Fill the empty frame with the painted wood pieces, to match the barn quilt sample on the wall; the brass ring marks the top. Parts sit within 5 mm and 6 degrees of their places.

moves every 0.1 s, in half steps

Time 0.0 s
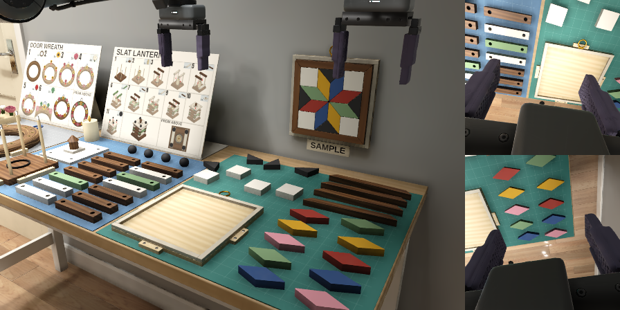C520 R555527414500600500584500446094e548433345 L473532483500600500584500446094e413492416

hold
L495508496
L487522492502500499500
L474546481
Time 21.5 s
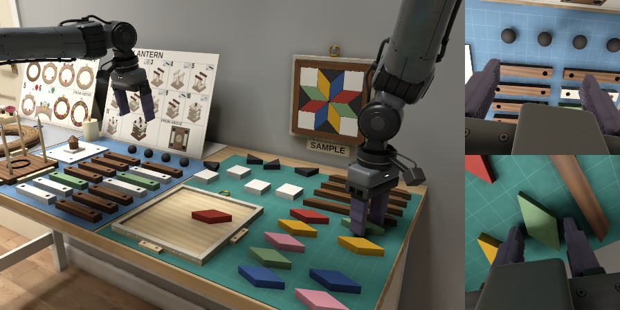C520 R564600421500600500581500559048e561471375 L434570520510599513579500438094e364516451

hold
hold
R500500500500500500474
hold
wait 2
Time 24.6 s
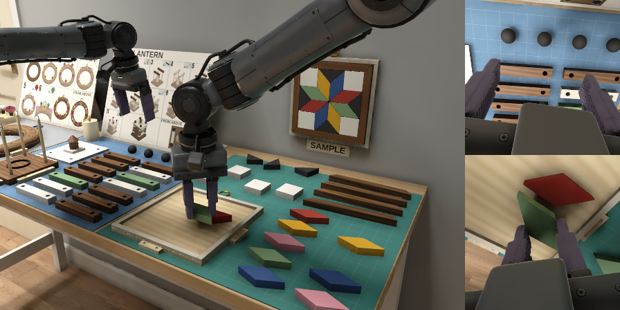C520 R484591420500600500598500522032e545491373 L434570520510599513579500438094e364516451

hold
hold
R502506501
R502514501
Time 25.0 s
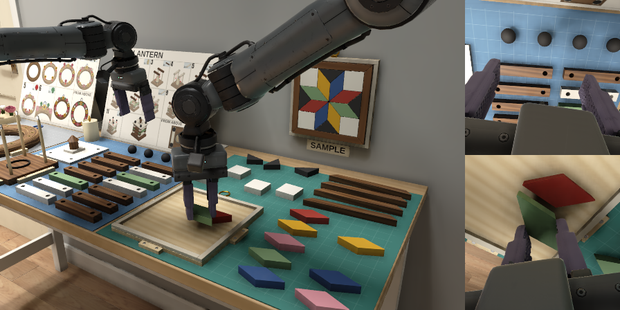C520 R485592420500600500598500522032e545491373 L434571520510599513579500438094e364516450

R502520501
R500524500
R502520501
R502514501e500504510
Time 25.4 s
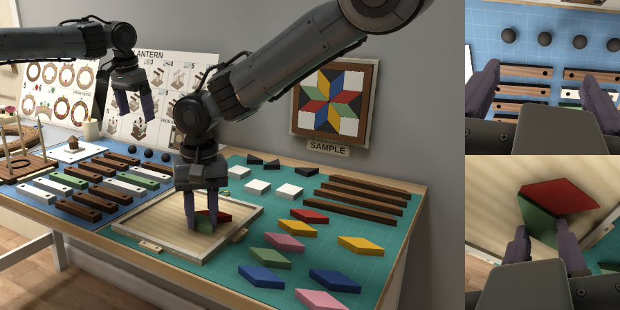C520 R485597420500600500598500522032e544493374 L434571520510599513579500438094e364516451

R502508501
R500502503
R502500501
R500502500500500500510
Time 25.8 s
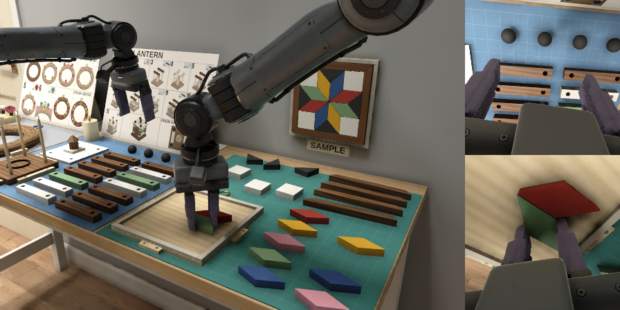C520 R485598420500600500598500522032e545493375 L434570520510599513579500438094e364516451

R500502500500500500508
hold
hold
hold
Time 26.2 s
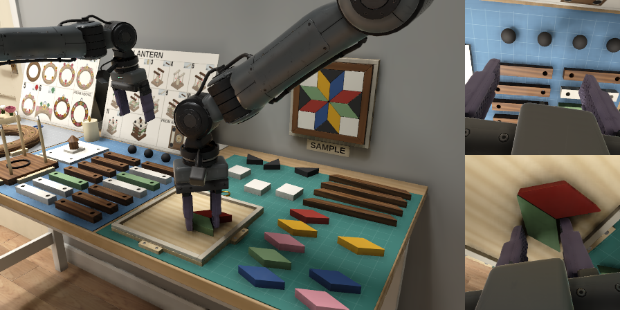C520 R485598420500600500598500522040e544493375 L434571520510599513579500438094e364516451

hold
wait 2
R500492500
R501482498
R510472497500498500500
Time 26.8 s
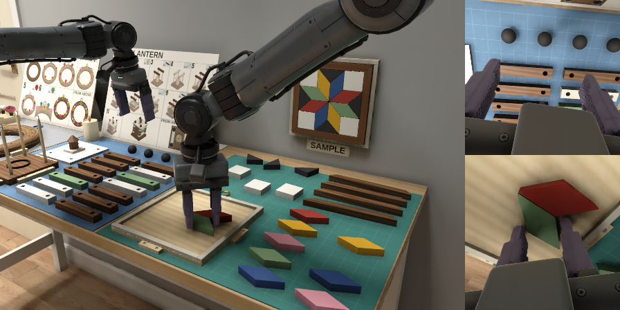C520 R485596420500600500598500522040e545492375 L434570520510599513579500438094e364516450

R523464495500496500508
R553462488500492500500
R579464482500488500500
R598472479500484500500
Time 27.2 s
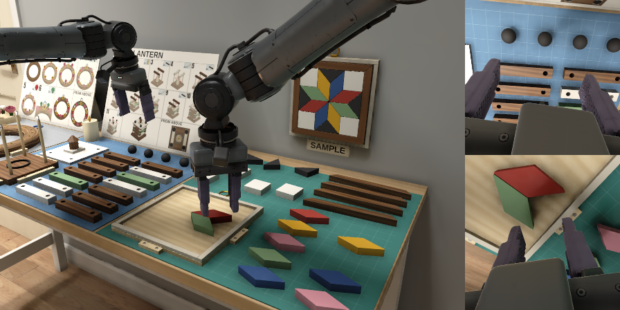C520 R496588418500600500596500528048e552482371 L434570520510599513579500438094e364516450

R605482476500482500500
R608488476500482500500
R608494476500484500500
R608500476500484500500
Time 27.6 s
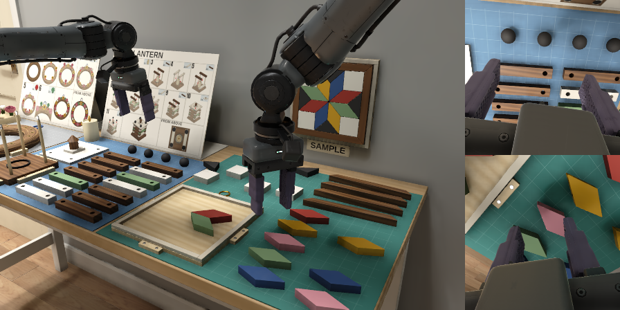C520 R520585412500600500591500540048e559465366 L434570520510599513579500438094e364516450

R609504477500482500500
R609510477500482500500
R606514475500482500500
R599516477500484500500
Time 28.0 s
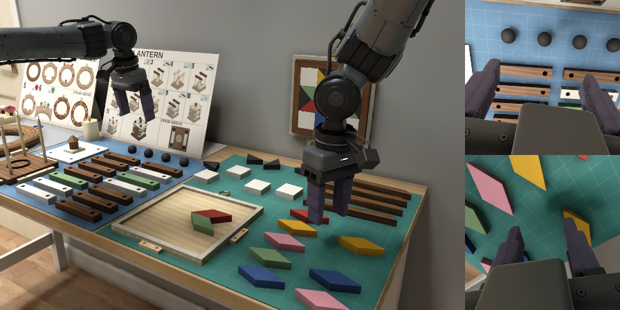C520 R544587407500600500585500553048e562456364 L434570520510599513579500438094e364516450

R589516482498486499500
R558512487498490499500
R527506492
R510504497
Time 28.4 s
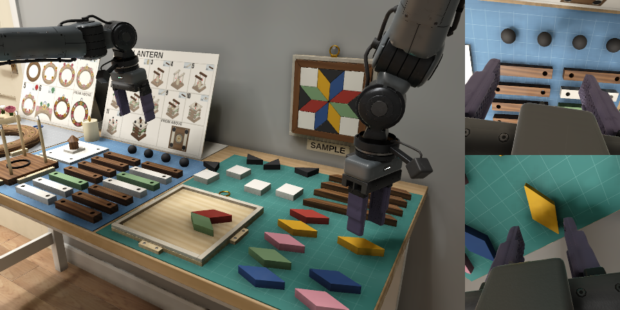C520 R558589404500600499581501559048e562455365 L434570520510599513579500438094e364516450

R504502501501500498500
R500500500
hold
R500502500
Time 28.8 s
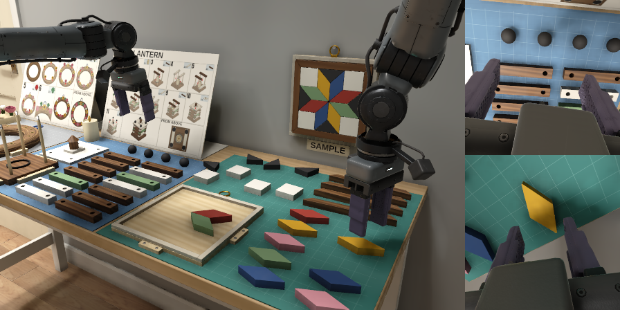C520 R558590404500600500581500559048e562455365 L434571520510599513579500438094e364516450

R500512500
R500526500
R498536499
R498540499
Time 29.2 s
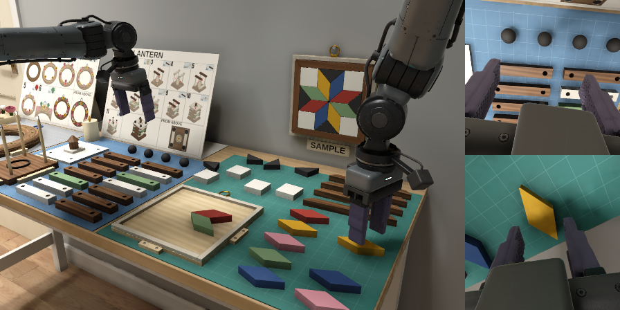C520 R558595404500600500581500559048e561460366 L434571520510599513579500438094e364516451

R500532500
R500520500
R500510500
R500502500
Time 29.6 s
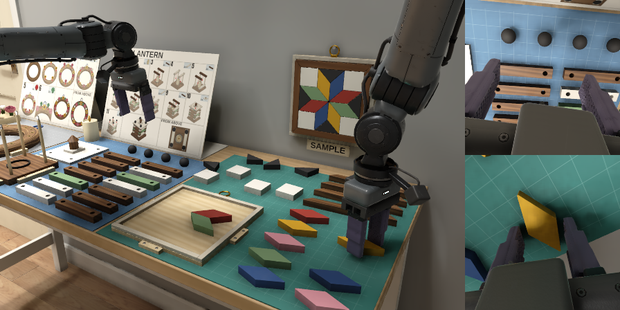C520 R558600404500600500581500559048e560464367 L434570520510599513579500438094e364516451

hold
hold
R500500500500500500474
hold
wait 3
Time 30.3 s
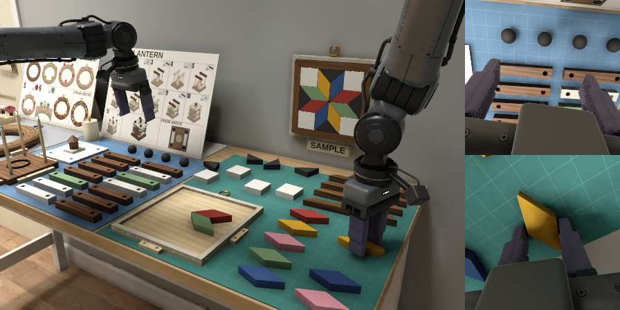C520 R558600404500600500581500559033e560464367 L434570520510599513579500438094e364516450

hold
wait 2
R500498500500500500490
R500492500
R500482500
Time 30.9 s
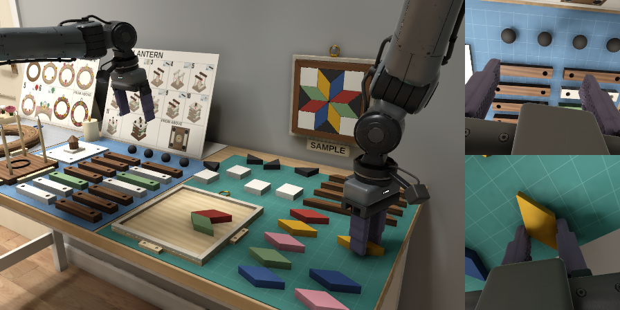C520 R558599404500600500581500559032e560463367 L434570520510599513579500438094e364516450

R500472500
R494468501500502500500
R474466506499512502500
R446470511499522502500
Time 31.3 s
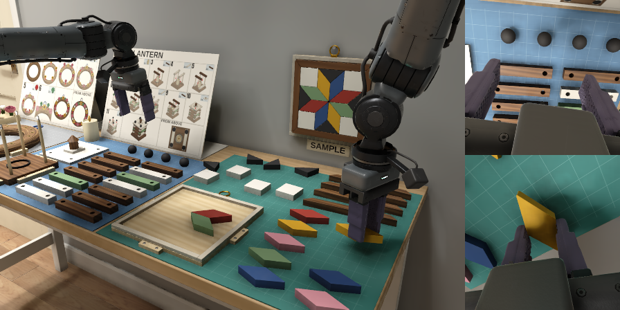C520 R556592404500600500583500556032e561458365 L434571520510599513579500438094e364516450

R418476515500532500500
R396482519500542500500
R386486519500546500500e495522507
R385488521500546500500
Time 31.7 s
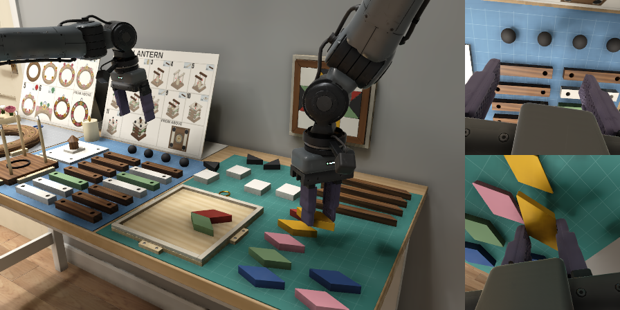C520 R534588408500600499596500529032e561460365 L434571520510599513579500438094e364516451

R386492522500548500500
R384498518500548500500
R383502520500546500500
R385506521502546501500
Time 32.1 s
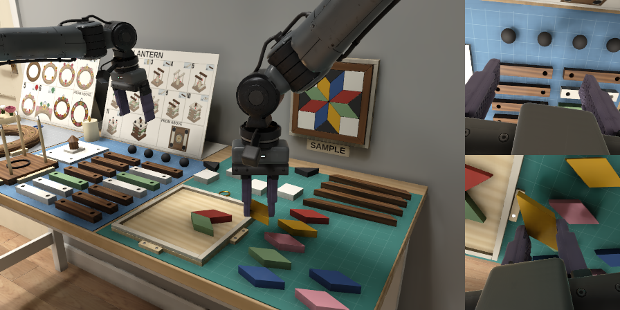C520 R508587413500600500600500492032e556473367 L434571520510599513579500438094e364516451

R385510521502548501500
R386514519500546500500
R396516519500542500500e444574514
R410516517500538500500e450562516
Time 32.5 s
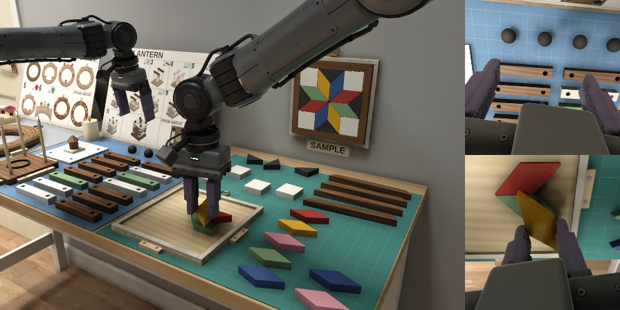C520 R483590417500600500591500458032e544490369 L434571520510599513579500438094e364516451

R440512512500526500500e463540511
R468504504499512502500e479520505
R489502502e493506503
R497500500500502500500e499502502
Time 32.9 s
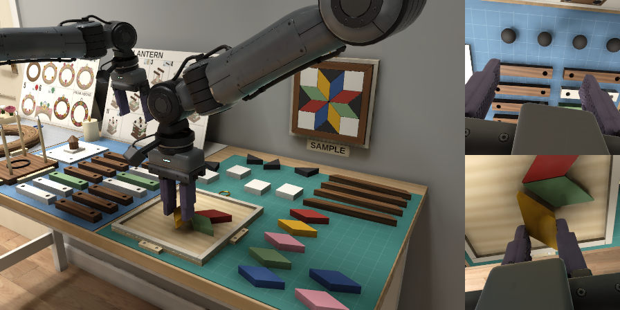C520 R474591419500600500585500447032e539496371 L434570520510599513579500438094e364516451

R500500500e500498500
Re501498498
hold
hold
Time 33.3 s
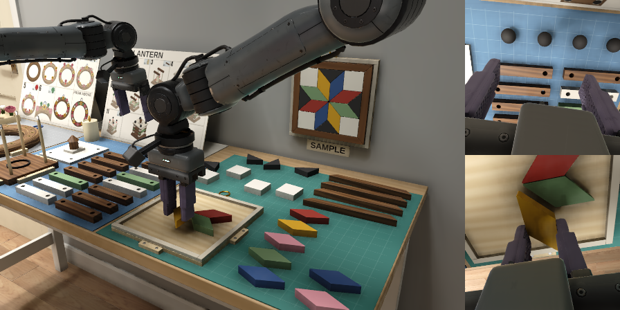C520 R474591419500600500584500446032e539496371 L434571520510599513579500438094e364516451

R500506500
R500514500
R500520500
R500524500
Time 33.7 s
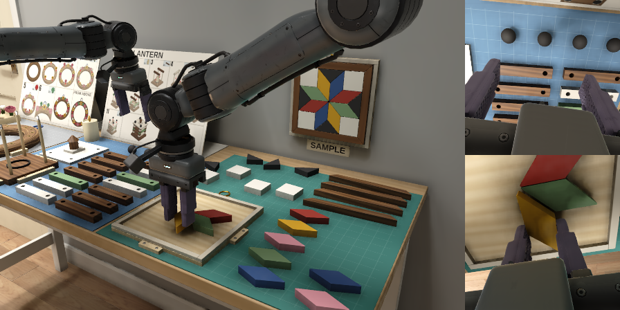C520 R475595419500600499584500446032e538497371 L434571520510599513579500438094e364516451

R500520500
R501514498
R501508498
R502504501
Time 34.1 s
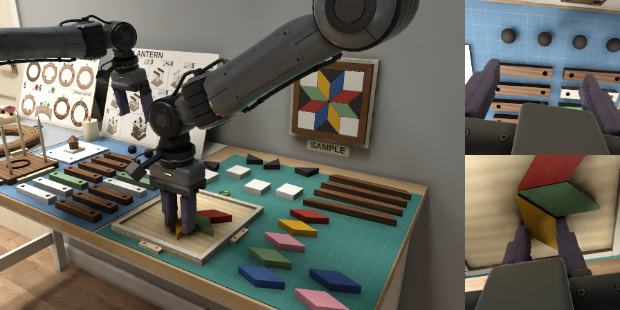C520 R475598419500600500584500446032e537498372 L434570520510599513579500438094e364516451

R502502501
R501500498500500500510
R501500498500500500508
hold
hold
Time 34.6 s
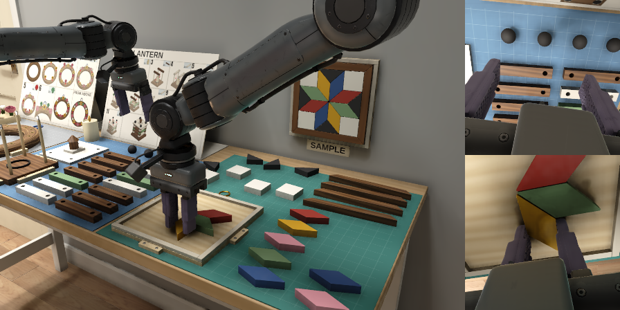C520 R475598419500600500584500446032e537498372 L434570520510599513579500438094e364516450

hold
hold
hold
hold
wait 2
